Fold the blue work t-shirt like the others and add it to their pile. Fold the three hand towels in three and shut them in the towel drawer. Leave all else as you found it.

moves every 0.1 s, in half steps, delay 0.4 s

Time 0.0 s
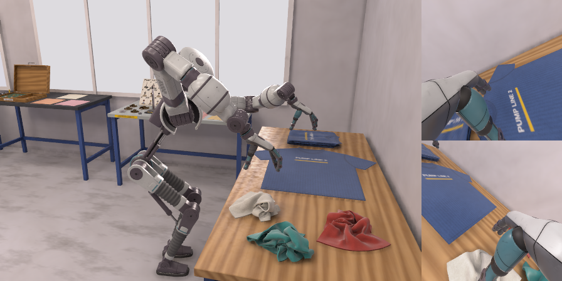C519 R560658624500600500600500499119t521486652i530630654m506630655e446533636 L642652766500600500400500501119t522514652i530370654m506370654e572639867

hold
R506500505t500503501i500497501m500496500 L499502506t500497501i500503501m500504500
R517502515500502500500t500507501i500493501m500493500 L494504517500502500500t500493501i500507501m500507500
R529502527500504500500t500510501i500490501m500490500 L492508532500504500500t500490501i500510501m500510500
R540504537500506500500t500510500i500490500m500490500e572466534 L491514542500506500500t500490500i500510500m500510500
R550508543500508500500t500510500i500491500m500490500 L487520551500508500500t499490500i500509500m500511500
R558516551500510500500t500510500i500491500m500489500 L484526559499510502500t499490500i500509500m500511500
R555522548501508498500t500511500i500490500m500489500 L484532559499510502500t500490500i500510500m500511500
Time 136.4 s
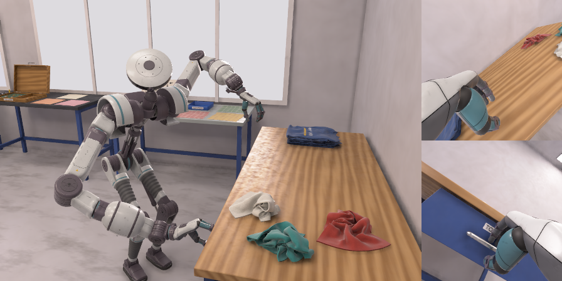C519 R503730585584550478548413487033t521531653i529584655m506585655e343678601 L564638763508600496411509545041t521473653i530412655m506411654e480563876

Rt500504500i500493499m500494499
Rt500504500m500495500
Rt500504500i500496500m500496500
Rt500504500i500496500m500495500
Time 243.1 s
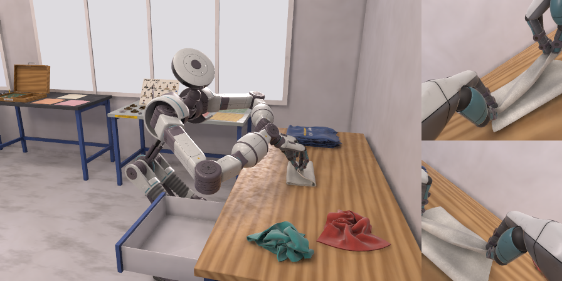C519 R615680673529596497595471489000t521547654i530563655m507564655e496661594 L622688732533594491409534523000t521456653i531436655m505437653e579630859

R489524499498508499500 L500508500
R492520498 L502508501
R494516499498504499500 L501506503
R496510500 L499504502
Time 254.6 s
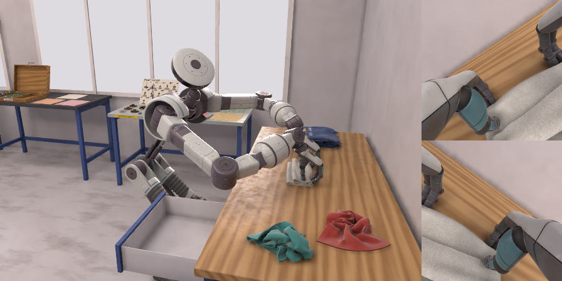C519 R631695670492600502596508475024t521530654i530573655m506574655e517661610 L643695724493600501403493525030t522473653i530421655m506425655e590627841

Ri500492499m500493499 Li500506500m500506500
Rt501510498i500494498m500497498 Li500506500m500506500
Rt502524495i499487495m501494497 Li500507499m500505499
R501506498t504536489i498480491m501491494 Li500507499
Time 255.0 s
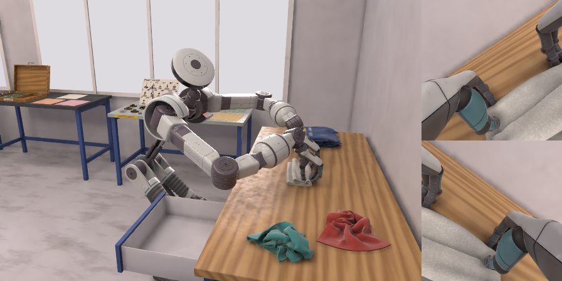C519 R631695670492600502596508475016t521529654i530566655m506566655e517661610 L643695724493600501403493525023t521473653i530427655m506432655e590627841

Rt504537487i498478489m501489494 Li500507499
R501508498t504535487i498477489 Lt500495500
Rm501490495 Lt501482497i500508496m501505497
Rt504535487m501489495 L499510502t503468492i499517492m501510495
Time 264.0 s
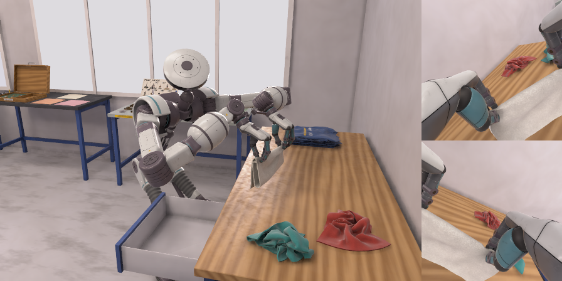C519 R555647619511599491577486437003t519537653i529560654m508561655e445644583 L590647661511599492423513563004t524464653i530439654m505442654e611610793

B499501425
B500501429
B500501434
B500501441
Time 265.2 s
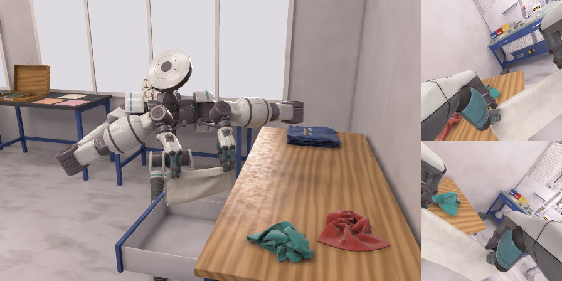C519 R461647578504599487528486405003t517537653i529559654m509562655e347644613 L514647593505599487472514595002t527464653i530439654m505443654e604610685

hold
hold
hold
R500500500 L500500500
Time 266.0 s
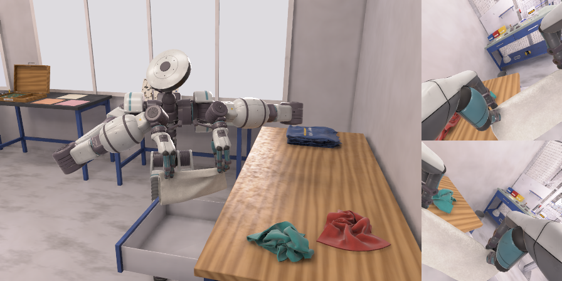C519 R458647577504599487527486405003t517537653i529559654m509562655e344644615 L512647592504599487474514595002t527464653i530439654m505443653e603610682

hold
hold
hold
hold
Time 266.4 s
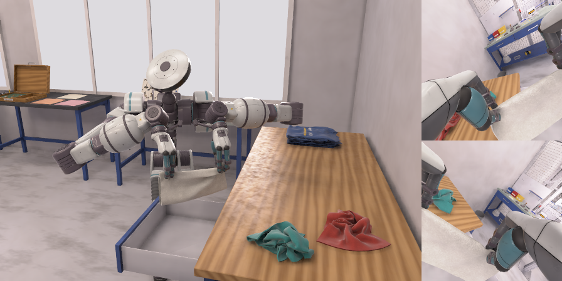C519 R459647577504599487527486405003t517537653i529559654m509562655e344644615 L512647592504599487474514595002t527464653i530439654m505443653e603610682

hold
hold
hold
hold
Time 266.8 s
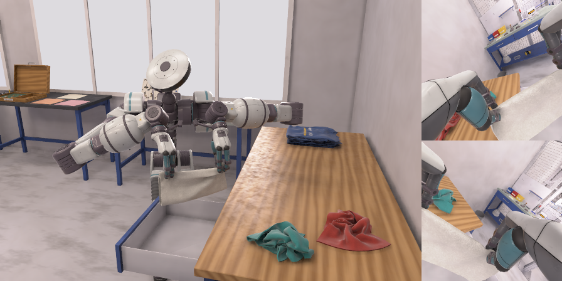C519 R459647577504599487527486405003t517537653i529559654m509562655e344644615 L512647592504599487474514595002t527464653i530439654m505443653e603610682

hold
hold
hold
hold
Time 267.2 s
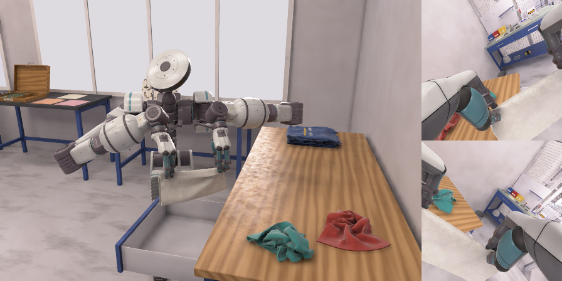C519 R459647577504599487527486405003t517537653i529559654m509562655e344644615 L512647592504599487474514595002t527464653i530439654m505443653e603610682

hold
hold
hold
R494500508500504500500 L496500500500504500500
R487500518500508500500 L491500500500508500500
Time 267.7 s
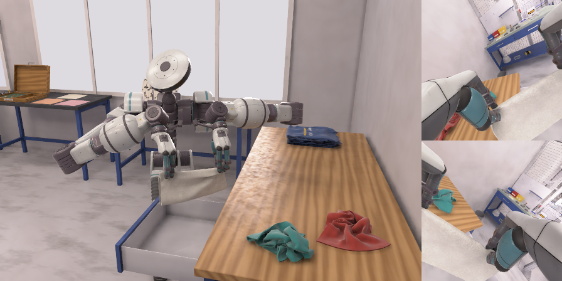C519 R459647577504599487527486405003t517537653i529559654m509562655e344644615 L512647592504599487474514595002t527464653i530439654m505443653e603610682

R480502528502512501500 L488502503502512501500
R477504535502516501500e487478500 L483504503502516501500
R475506544502520501500e476450500 L479508503502520501500
R470508550502522501500e475438502 L476510504502524501500
R472512551504524502500e483444499 L475514506502526501500
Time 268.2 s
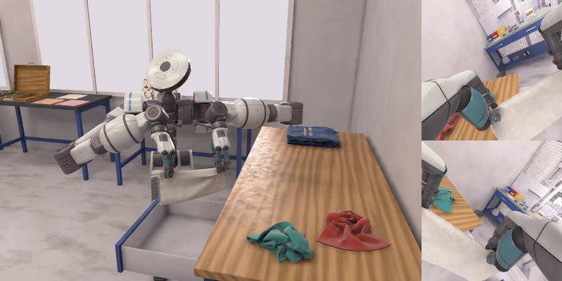C519 R457647580503599487523486404003t517537653i529559654m509562655e344645615 L510647592504599487477514596002t527464653i530439654m505443653e603610683

R473516547504526502500e493454497 L476516504502526501500
R477520544504524502500e499460497 L479520503504524502500
R480524542505522503500e502460496 L480524504504522502500
R483534541505518503500e499460497 L482536505502520501500
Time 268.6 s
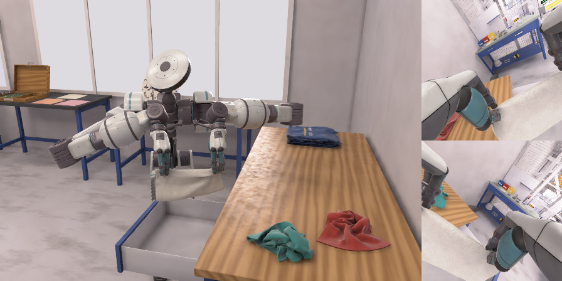C519 R451649590502599487507487401003t516537653i529559654m509562655e339634615 L505649593501599488492512599002t528464653i530439654m505444653e604612683

R485544542504516502500e496458498 L481548507503516499500
R487554538504516500500e498460499 L484556506504516500500
R488562534504514500500e501466498 L485562504504516502500
R492562523504512500500e507464499 L490564502502514501500
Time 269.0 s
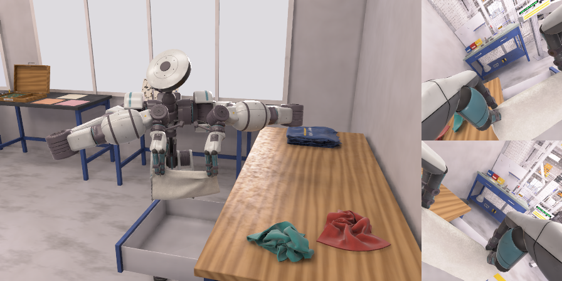C519 R446654600499599489490489401002t515538653i529559654m509562655e338625615 L500653594499599490510510599002t529463653i530439654m505444653e604614684

R496558514504510500500e510458498 L495564502503512499500
R497556505504506500500e507460499 L499560502
R497558501504502500500e509464500 L500560500502502501500
R498556499e512462499 L500558500502500501500
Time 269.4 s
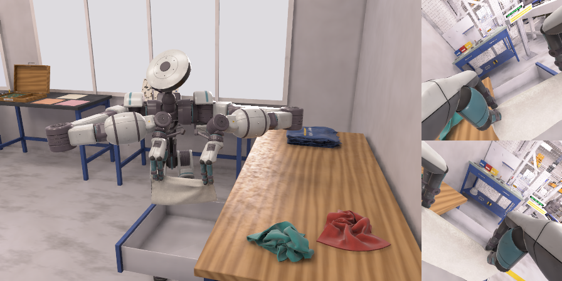C519 R444665607499600491480491402002t515538652i529558653m509562655e338619615 L497664595499600492520508598001t529463653i530439654m505444653e604618683

R498554499503500499500e512478499 L500558500503500499500
R498552499503500499500e505510498 L502556501
R497554501504500500500e502526496 L500554500503502499500
R500552500504498500500 L500554500
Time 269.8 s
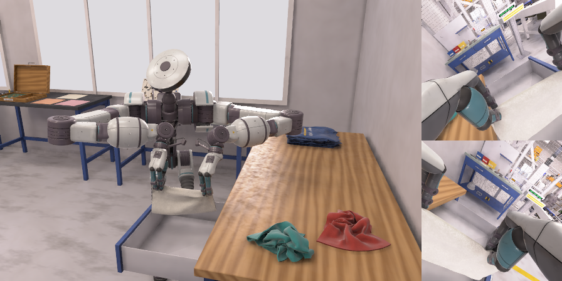C519 R443680609499600494475494403002t515537652i529558653m509562655e341609614 L496679595498600494525506597001t529463653i530439654m505445653e604624683

R499546497503498499500 L502548496503500499500
R497542492504500497500 L500544491505500498500
R496540485505500498500 L496540485505500498500
R493540477507498499500e487516505 L496538476505500498500e485508475
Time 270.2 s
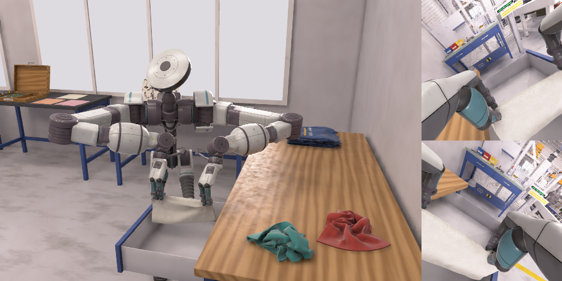C519 R443691609499600496474496403002t515537652i529558653m509562655e342613613 L496691596499600496525504597001t529463653i530439654m505445653e603629682

R493538472507498499500 L496538471505500498500e483506470
R494532471505500498500 L497534470505500498500
R494532471505500498500 L494532471505500498500
R492530470506498496500e476530513 L493530468505500498500
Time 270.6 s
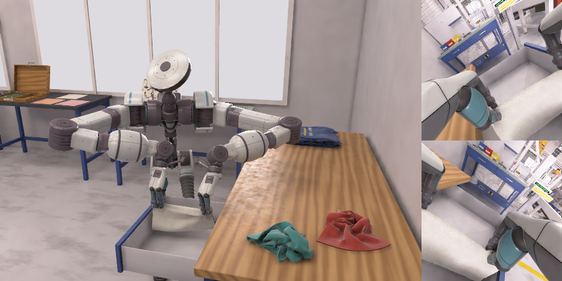C519 R442701607500600500475499403002t515537653i529558653m509562655e340618614 L495701593500600500525500597001t529463653i530439654m505445653e600632678

R491530467506498496500e476530513 L493530468507500499500
R490528464505500498500 L494530466507500499500
R490526464505500498500 L493530464505500498500
R491524463505500498500 L494528462506500496500
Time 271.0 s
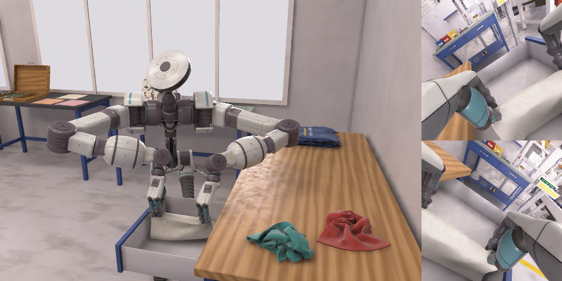C519 R441708601500600504475504403002t515537653i529558653m509562655e336622616 L494708587501600504525496597001t529463653i530439654m505445653e596634671

R492526461508498497500t510538486 L492526461506502496500
R490524460508498497500 L492524461505502498500e472502465
R490524460505500498500 L494524462505500498500
R491522463505500498500e494506504 L494522462505500498500
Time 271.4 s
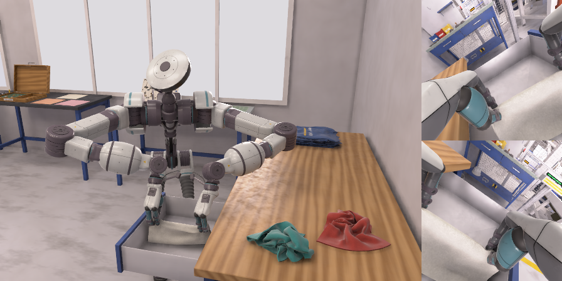C519 R439714594502600509475509404002t515537653i529558653m509562655e334626617 L492715580502600509524491597001t529463653i530439654m505445652e591637664

R492522465505498498500e496504503 L493522464507500499500
R492520465505500498500e495504502 L494522466505500498500
R491522467505500498500e495506502 L493522468505500498500
R493520468505498498500 L495520469505500498500
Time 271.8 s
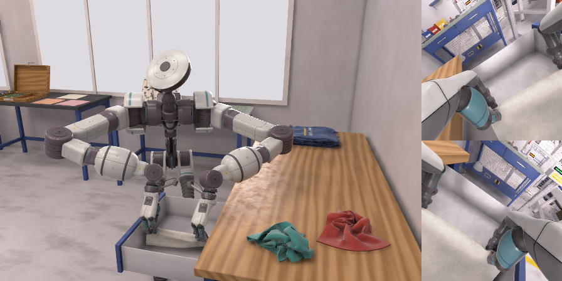C519 R437720585503599514475515404002t515537653i529558653m509562655e332628618 L490720572504599514525485596001t529463653i530439654m505445652e585638657

R492518470505500498500 L495518469505500498500
R493516472504500497500 L496518471
R496514476504498497500 L496514476503500499500
R496510480 L498512481503500499500
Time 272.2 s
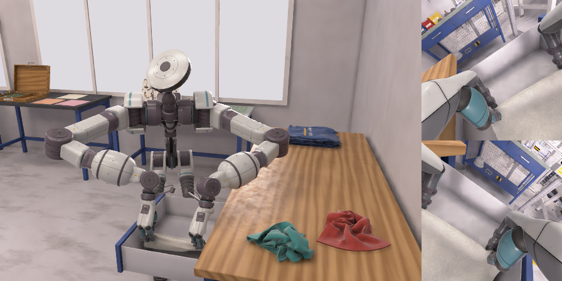C519 R435725578504598519475519405002t515537653i529558653m509562655e332629618 L488725565505598519525481595001t529463653i530439654m505445652e579640651

R496508485503500499500 L498510486503500499500
R497506488 L501506489503500499500
R499504493 L499504493
R499502497 L500502496
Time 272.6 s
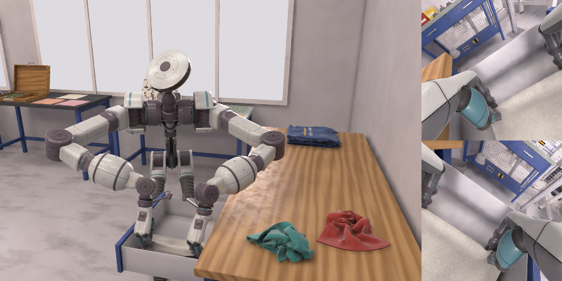C519 R433728573506597522475523406002t515537653i529558653m509562655e332631618 L486728559505597522524477594001t529463653i530439654m505445652e574642647

hold
hold
Rt510537487i499480490 Lt497465487i498523489m502505496
Rt508527492i500492496m498495496 Lt495474492i499512494m501497499
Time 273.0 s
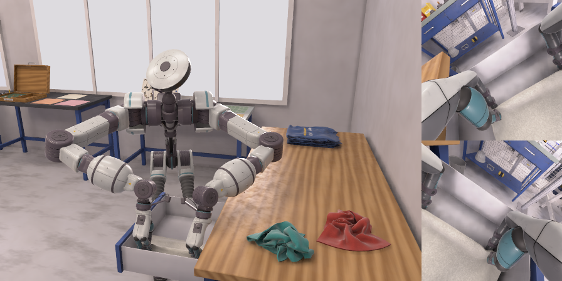C519 R433730571506597523475524406002t515537653i529558653m509562655e333631618 L486730558506597523524476594001t529463653i530439654m505445652e573642646

Rt507507498i500512501m498513500 Lt493494498i500488501m500486501
Rt506492500i500524501m498527502 Lt492507500i500477501m499474502
Rt506489501i499526500m498521500 Lt493510500i501478499m499478501
Rt503487501i500522499m499513499 Lt495512500i500481498m500478500
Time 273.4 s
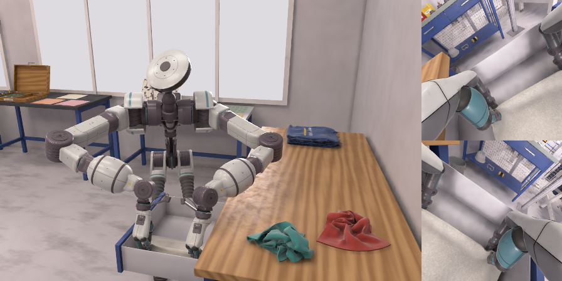C519 R433730571506597523475524406002t515537653i529558653m509562655e333631618 L486730557506597523524476594002t529464653i530439654m507444652e572642645

Rt500495501i500508500m499503499 Lt499505500i500493499m500491500
Rt499499500 Lt500501500i500499500m500497501
Ri500497501m500499500 Lt501499500i500503501m500502501
R501498498t500501500 L500498500
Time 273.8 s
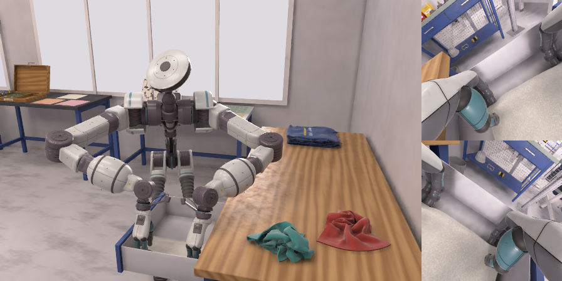C519 R433730571506597523475524406034t522531653i530584654m506586655e332632618 L486730557506597523524476594032t522469653i530416655m506418654e572642645

Ri500499500 L499498497
R500496496 L500496496
R500496496 L499496497
R499496497 L499496497
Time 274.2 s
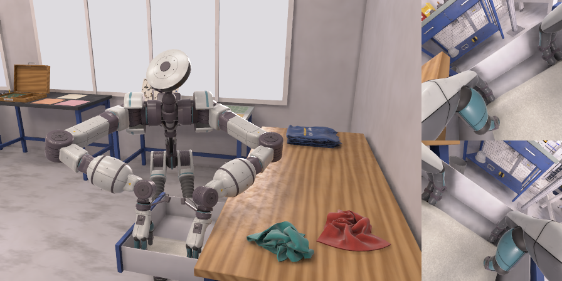C519 R433730571506597523475524406039t521528653i530588655m506587655e333632618 L486730557506597523524476594039t521472653i530413655m506412655e572642645

R499496497 L499496497
R499496497 L499496497
R499496497 L499496497
R499496497 L499496497
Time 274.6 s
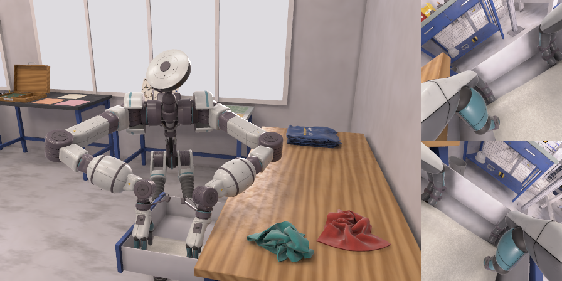C519 R433729570506597523475524406038t521529653i530587655m506587655e333631618 L486729557506597523524476594038t521472653i530413655m506413655e572642645

R500496496 L499496497
R500496496 L499498497
R499496497 L500498496e496488494
L501498498e499492497
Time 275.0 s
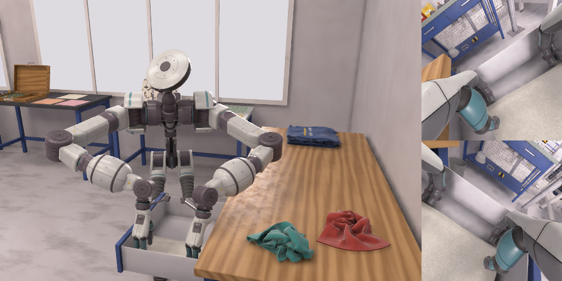C519 R433728570506597523475524406038t521529653i530587655m506587655e332631618 L486728556506597523524476594038t521472653i530413655m506413655e572642645

hold
hold
hold
R501488498e501488498 L499488497498500499500
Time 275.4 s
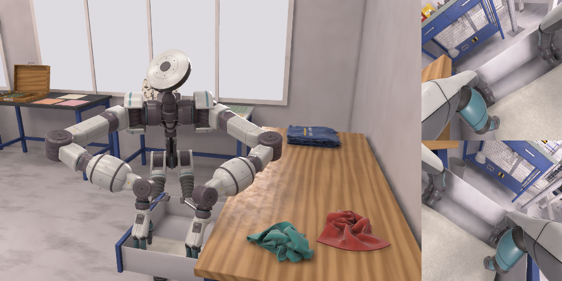C519 R432727569506597523475524406038t521529653i530587655m506587655e332631618 L486727555506597523524476594038t521472653i530413655m506413655e571641644

R499476497496500500500e498480499 L499474497496500500500
R499460497490498502500 L498460499490500502500
R500450500489498504500 L500450500488500503500
R500434500488498503500 L500436500488500503500
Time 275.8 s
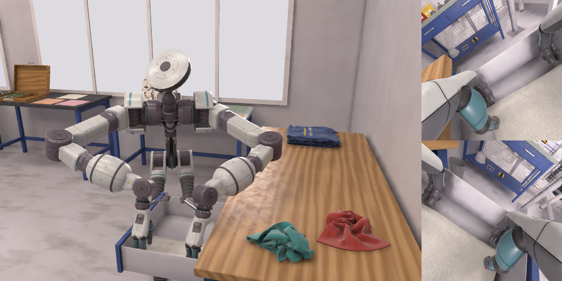C519 R432726569506597523475524406038t521529653i530587655m506587655e332630618 L486727555506597523524476594038t521472653i530413655m506413655e572640644

R499426502488498503500e491460505 L501426503488498503500e524468515
R501420507489498504500e494456504 L501418507489498504500e526462519
R504418511489498504500e494458504 L502416510489498504500e526464521
R505420513489498504500e496460505 L505418513490498502500
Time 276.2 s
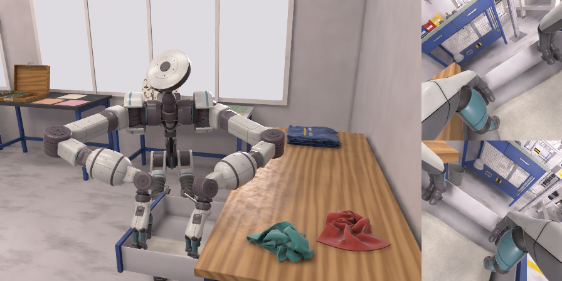C519 R432717568504599516476517404038t521529653i530587655m506587655e331626618 L485717555504599516525484596038t521472653i530413655m506413655e574638646

R506422516490498502500e493460506 L504422515490498502500
R505426518492496503500e493464506 L504426515490496502500
R504432520494494504500e495466506 L506434520493494501500
R502432519495490502500e488464512 L513432519497492501500
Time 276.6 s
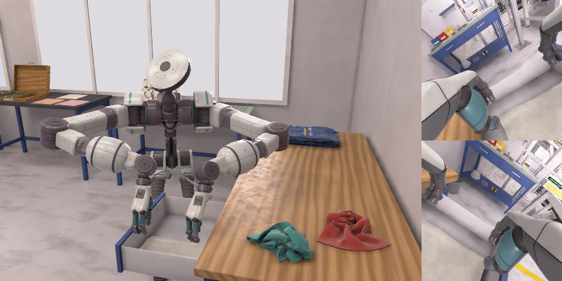C519 R433698570502600506477506403038t521529653i530587655m506587655e328615620 L486698556502600506523494597038t521472653i530413655m506413655e581629651

R498438523500484500500e478466518 L522436519500490500500
R494444528502482501500 L533442520500488500500
R491440529500482500500 L541442521500488500500
R487444533500482500500 L553446523503488499500
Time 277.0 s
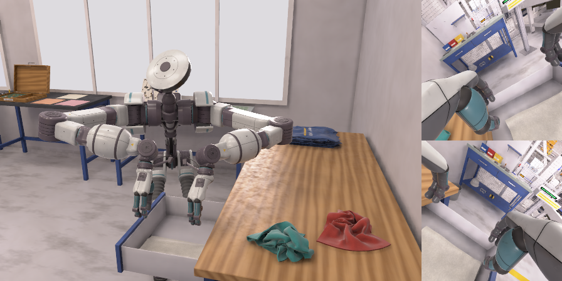C519 R434684573500600500481500402038t521529653i530587655m506587655e327609621 L487683560500600500520500598038t521472653i530413655m506413655e585625655

R483448536503484499500e465476532 L560448524503488499500
R483456536503486499500e465476532 L558454523500488500500
R484462534500486500500 L556462522500490500500e525482541
R486470529500488500500 L549470518503492499500e520482533
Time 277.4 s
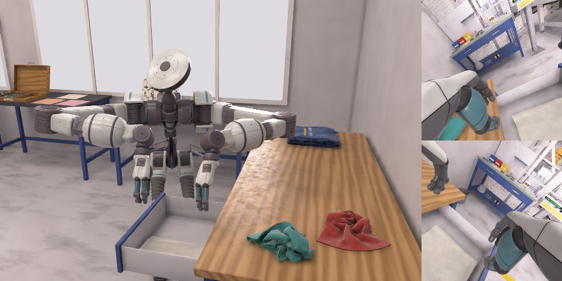C519 R431669580500600500496500400038t521529653i530587655m506587655e319602628 L497669565500600500510500600038t521472653i530413655m506413655e591618663

R489476524502490501500 L542476513503494499500e519488531
R490486517502494501500 L531486510500494500500e515496525
R492490512503496499500 L522490506500496500500e511496519
R497494505 L512494503
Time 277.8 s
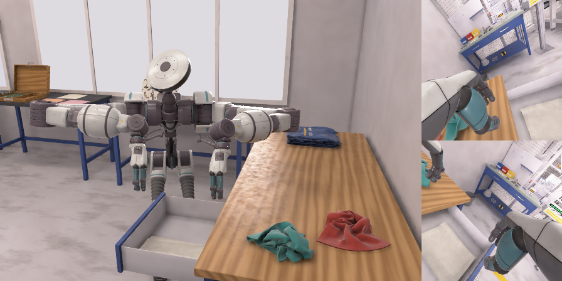C519 R428661587500600499505499400038t521529653i530587655m506587655e314598633 L508661569500600500503500600038t521472653i530413655m506413655e597615670

hold
R500502500500500500500
hold
L502498501t500502500i500497500m500498500
